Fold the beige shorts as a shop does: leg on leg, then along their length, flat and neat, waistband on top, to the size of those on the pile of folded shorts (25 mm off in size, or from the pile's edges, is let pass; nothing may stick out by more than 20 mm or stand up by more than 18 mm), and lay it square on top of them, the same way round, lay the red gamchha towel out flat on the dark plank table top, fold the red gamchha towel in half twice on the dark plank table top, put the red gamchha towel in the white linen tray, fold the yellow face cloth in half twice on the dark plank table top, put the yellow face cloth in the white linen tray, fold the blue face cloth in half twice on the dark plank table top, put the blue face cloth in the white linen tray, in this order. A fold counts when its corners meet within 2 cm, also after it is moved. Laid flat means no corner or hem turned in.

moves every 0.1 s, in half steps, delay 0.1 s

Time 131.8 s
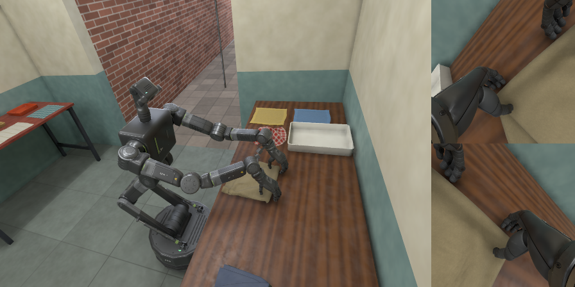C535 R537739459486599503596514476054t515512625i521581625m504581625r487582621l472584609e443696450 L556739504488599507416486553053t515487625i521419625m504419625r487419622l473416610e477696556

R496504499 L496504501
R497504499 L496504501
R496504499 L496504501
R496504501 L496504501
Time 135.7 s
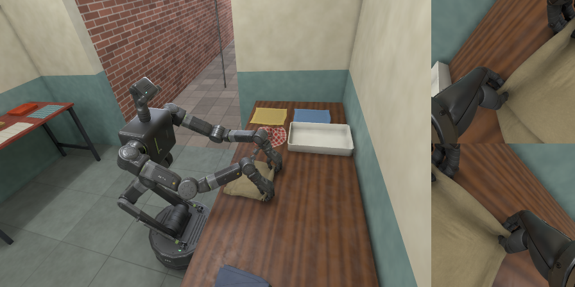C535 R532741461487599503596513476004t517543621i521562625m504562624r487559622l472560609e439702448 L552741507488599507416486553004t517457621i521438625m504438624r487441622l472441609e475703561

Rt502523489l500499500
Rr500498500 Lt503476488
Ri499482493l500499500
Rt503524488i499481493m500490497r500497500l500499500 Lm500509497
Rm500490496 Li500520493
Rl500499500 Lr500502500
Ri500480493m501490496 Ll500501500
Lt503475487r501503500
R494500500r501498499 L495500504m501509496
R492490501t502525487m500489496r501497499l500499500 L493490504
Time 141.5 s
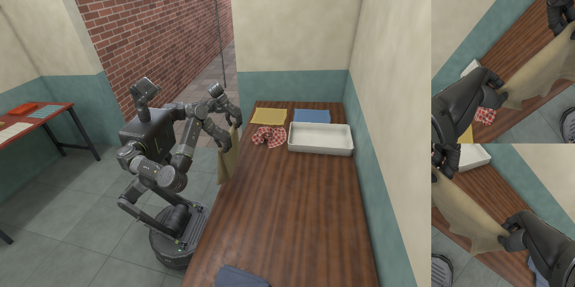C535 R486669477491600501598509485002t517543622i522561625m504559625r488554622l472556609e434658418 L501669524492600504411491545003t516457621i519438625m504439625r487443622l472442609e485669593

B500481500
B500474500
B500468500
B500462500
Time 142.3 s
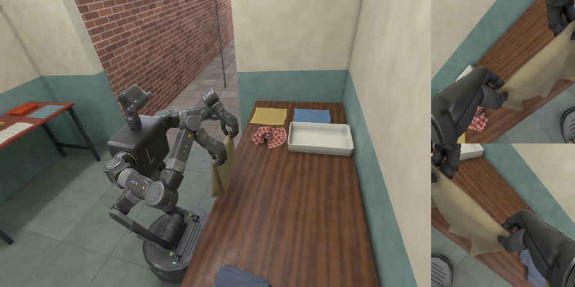C535 R478669453490600501598510485002t517543622i522561625m504559625r488554622l472556609e427658394 L494670500492600504411491545003t516457621i519438625m504439625r487443622l472442609e477669569

B501439500
L495496497 B501437500
B501433500
B501431500
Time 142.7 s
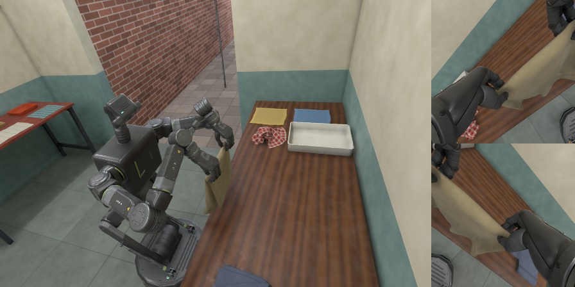C535 R471669428491600501598510485002t517543622i522561625m504559625r488554622l472556609e419658369 L486669475492600504411491545003t516457621i519438625m504439625r487443622l472442609e470669544

B501429500
B501428500
B501429500
B501429500
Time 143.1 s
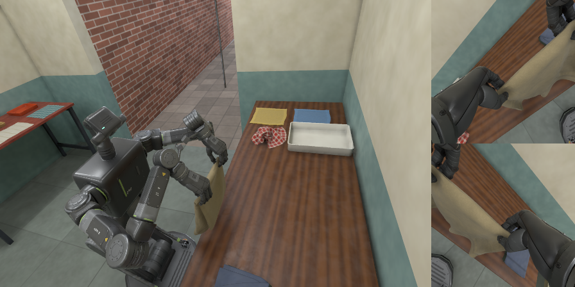C535 R462669399491600501598510485002t517543622i522561625m504559625r488554622l472556609e410658341 L477669446492600504411491545003t516457621i519438625m504439625r487443622l472442609e461669515

B501429501
B501429501
B501432500
B501434499
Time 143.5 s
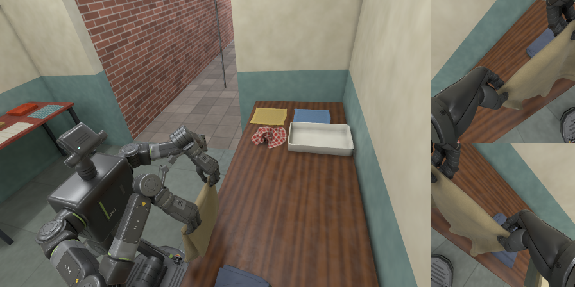C535 R453669370491600501598509485002t517543622i522561625m504559625r488554622l472556609e402658312 L468669417492600504411491545003t516457621i519438625m504439625r487443622l472442609e452669486

B501438500
B501440500
B500444500
B500449500
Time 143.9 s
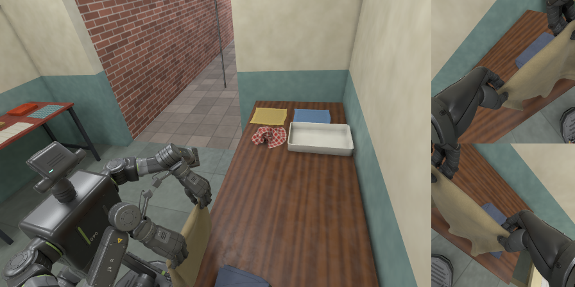C535 R445669343491600501598509485002t517543622i522561625m504559625r488554622l472556609e394658286 L460669391492600505411491545003t516457621i519438625m504439625r487443622l472442609e444669460

B501454500
B501459500
B501464500
B500471501
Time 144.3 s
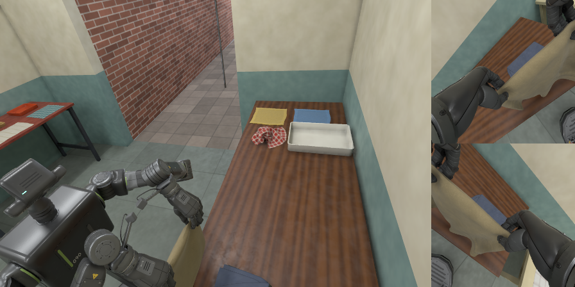C535 R438669324491600501598509485002t517543622i522561625m504559625r488554622l472556609e387658266 L454669371492600505411491545003t516457621i519438625m504439625r487443622l472442609e438669441

B500476500
B500482500
B500489500
hold
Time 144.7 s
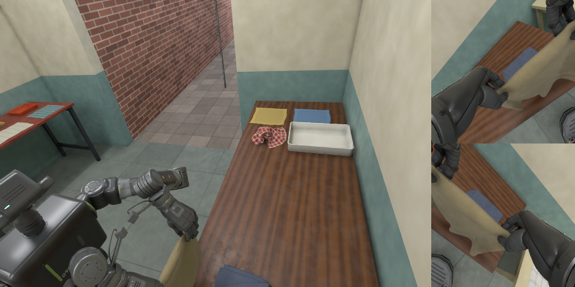C535 R435669314491600501598509485002t517543622i522561625m504559625r488554622l472556609e384658256 L450669361492600505411491545003t516457621i519438625m504439625r487443622l472442609e434669431

hold
hold
hold
hold
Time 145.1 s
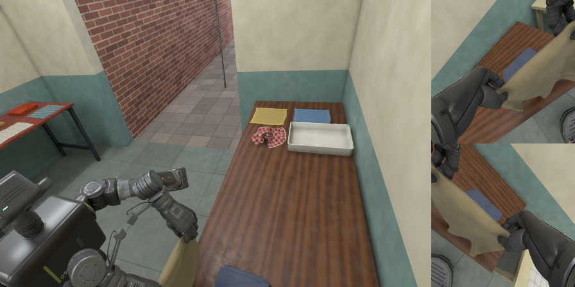C535 R435669314491600501598510485002t517543622i522561625m504559625r488554622l472556609e384658255 L450670361492600504411491545003t516457621i519438625m504439625r487443622l472442609e434669430

hold
hold
hold
hold
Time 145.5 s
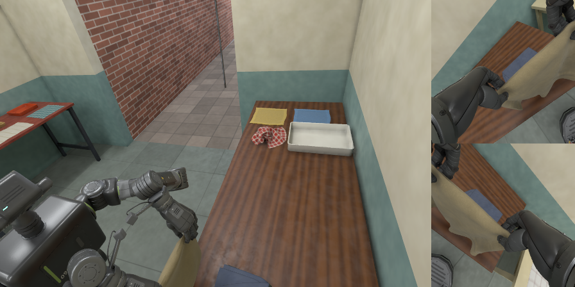C535 R435669313491600501598509485002t517543622i522561625m504559625r488554622l472556609e384658255 L450669360492600504411491545003t516457621i519438625m504439625r487443622l472442609e434669430

hold
hold
hold
hold
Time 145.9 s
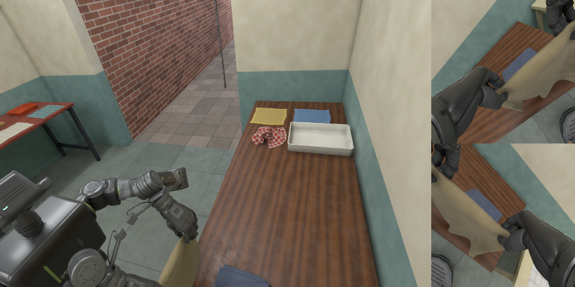C535 R435669313491600501598510485002t517543622i522561625m504559625r488554622l472556609e384658255 L450669360492600504411491545003t516457621i519438625m504439625r487443622l472442609e434669430

hold
hold
hold
hold
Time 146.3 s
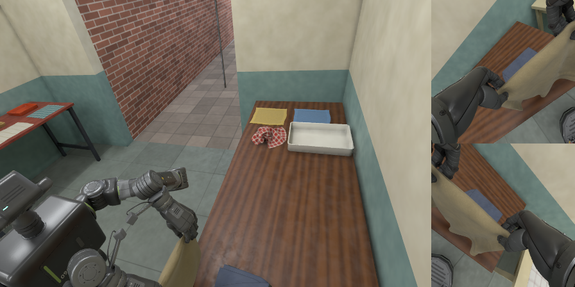C535 R435669313491600501598510485002t517543622i522561625m504559625r488554622l472556609e384658255 L450669360492600504411491545003t516457621i519438625m504439625r487443622l472442609e434669430

R503506501 L503506501501500502500
R508514504501500502500e499496498 L507514502e496498514
R514526506502500506500e497492497 L516526503501500504500e495494523
R520532504502500506500e494486496 L520532504504500505500e494490527
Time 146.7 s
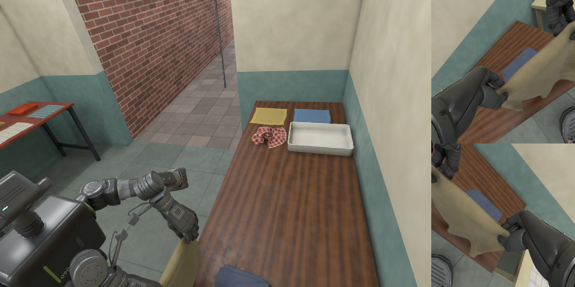C535 R436671314490599501598510485002t517543622i522561625m504559625r488554622l472556609e384658255 L451671360491599505411490545003t516457621i519438625m504439625r487443622l472442609e434669431

R521538501e496492495 L521538501e493492523
R522538497501502502500e497502497 L523536499501500504500e493492525
R522538495 L522536495e494494521
R523538493 L523536493e497502509
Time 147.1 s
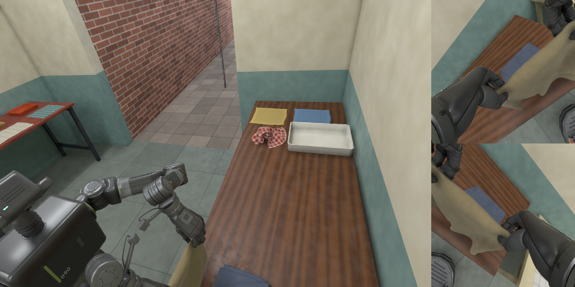C535 R440678314487599502598513485002t517543622i522561625m504559625r488554622l472556609e383656254 L455678361488599507412486545003t516457621i519438625m504439625r487443622l472442609e432667436

R522536491 L522536491e499512503
R524536490 L523538493
R524536490 L523538493
R525536492 L525536492
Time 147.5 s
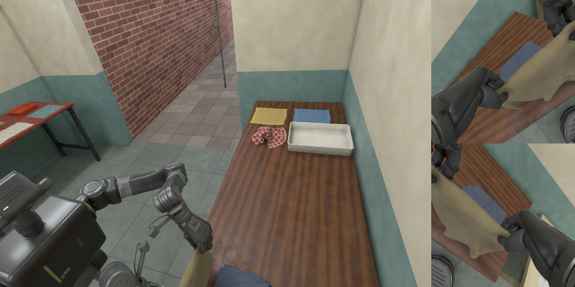C535 R445686312486599502598514484002t517543622i522561625m504559625r488554622l472556609e384660254 L460686359487599506412486545003t516457621i519438625m504439625r487443622l472442609e432669437

R524536490 L526534489
R526536489 L526534489
R526536489 L526536489
R527534491 L526534489
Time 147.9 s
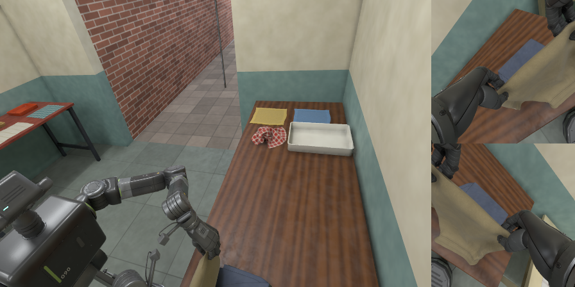C535 R451694311486599502598514484002t517543622i522561625m504559625r488554622l472556609e384665255 L466694358487599506412486545003t516457621i519438625m504439625r487443622l472442609e432673436

R527534491 L527532491
R527532491 L527532491
R528532489 L529534491
R528532489 L528532489
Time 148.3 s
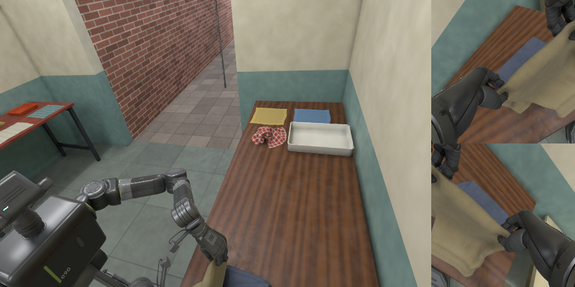C535 R457701309486599502598514484002t517543622i522561625m504559625r488554622l472556609e385668256 L472701356487599506412486545003t516457621i519438625m504439625r487443622l472442609e432676434

R530532488 L530532488
R528532489 L530530490
R528532489 L530532490
R530532490e509508514 L530532490
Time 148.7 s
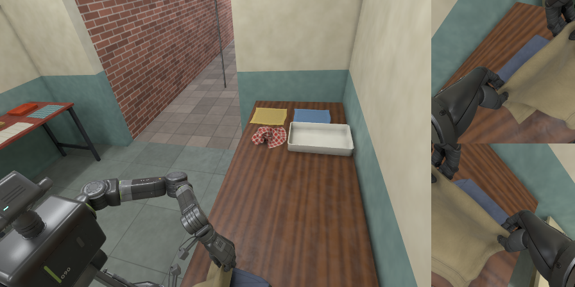C535 R463708307486599502598514484002t517543622i522561625m504559625r488554622l472556609e386672258 L478708354487599506412486545003t516457621i519438625m504439625r487443622l472442609e432679431

R532532488500500500500 L530532488
R530530488 L530530488
R530530488 L530528488
R530528490 L530528490
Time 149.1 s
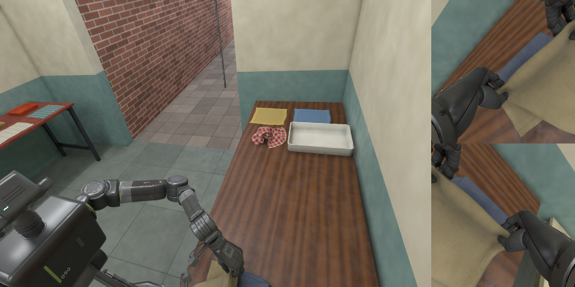C535 R469715305486599502598514485002t517543622i522561625m504559625r488554622l472556609e388673261 L484715351487599506412486545003t516457621i519438625m504439625r487443622l472442609e433681427

R532528490 L532528490
R532528490 L532528490
R532528488 L532528488
R532526488 L532528488
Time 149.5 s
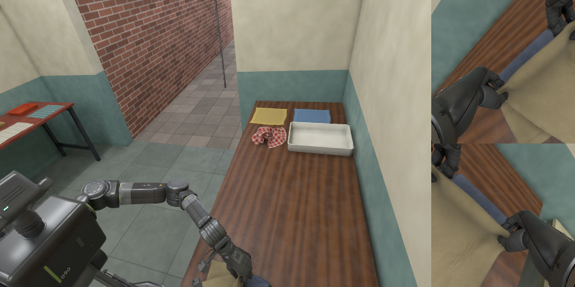C535 R476721303486599502598514485002t517543622i522561625m504559625r488554622l472556609e390676265 L491721349487599506412486545003t516457621i519438625m504439625r487443622l472442609e433683423

R534526487 L532528490
R532526488 L532526490
R527520491 L526520489
R518514492 L518512492
